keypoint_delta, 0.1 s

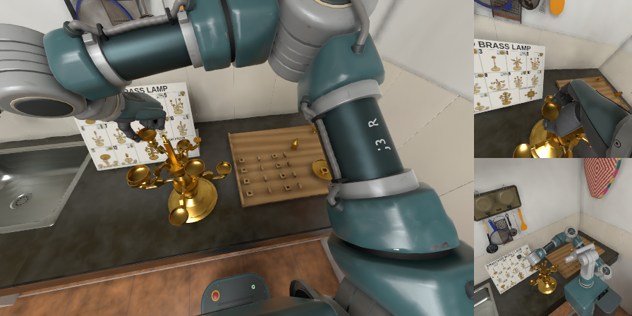R -228 261 306, -23 96 14, 50 0 87, 24, tips 15 19 124, 15 71 125, 6 45 63, -10 42 56, -22 42 51. Base. Head -10 50. Camera 543, 0 77 64, 100 0 0

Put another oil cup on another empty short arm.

R500506499507501514492501488t501517496i502482496m500500500r500500500l501500500 B500500500
